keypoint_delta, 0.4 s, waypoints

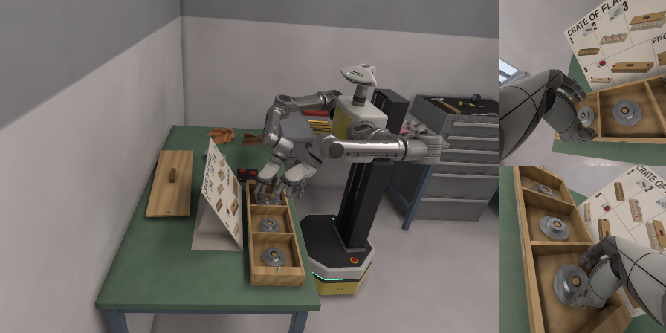R 131 814 1139, 0 100 0, -67 0 -74, 62, tips 12 12 134, 25 90 136, 7 90 135, -11 43 71. L 189 664 923, 0 100 -1, 90 0 44, 65, tips 12 -10 134, 26 -91 136, 7 -91 136, -11 -44 71. Base. Camera 866, 4 51 86, 100 -7 0

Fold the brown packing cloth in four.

R500424500503501503497501496t500500500i500500500m500500500r500500500 L500500500t500500500i500500500m500500500r500500500 B500500500
